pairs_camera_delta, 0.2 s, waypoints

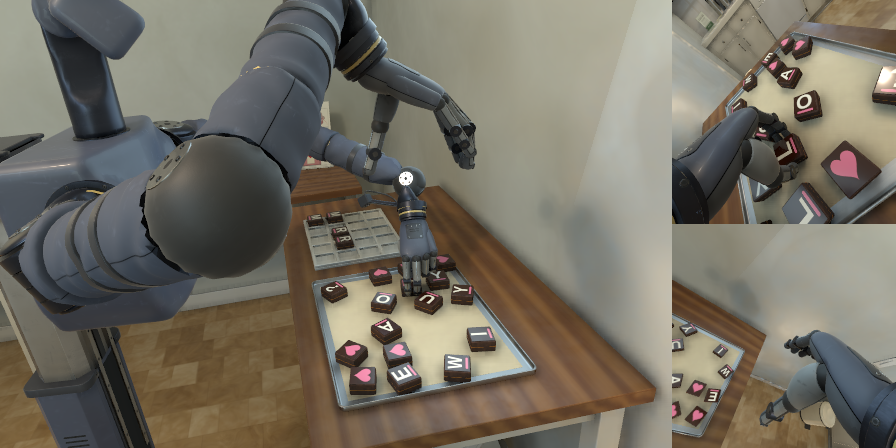R 101 -80 628, 10 91 41, 99 -11 1, 96, tips 15 -12 123, 21 106 124, 4 106 125, -13 107 122, -28 104 102. L 164 129 1081, 10 91 41, 3 -41 91, 38, tips 15 -20 124, 24 -74 125, 6 -74 125, -10 -40 61, -22 -40 56. Camera 601, -10 -91 -41

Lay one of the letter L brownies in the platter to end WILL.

R: position x=+0 y=+0 z=+0 | L: position x=-1 y=-12 z=-4 grip=-15 thumb thumb_x=+0 thumb_y=-4 thumb_z=+0 index index_x=+0 index_y=+2 index_z=+0 middle middle_x=+0 middle_y=+3 middle_z=+0 ring ring_x=+0 ring_y=+0 ring_z=+0 little little_x=+0 little_y=+0 little_z=+0
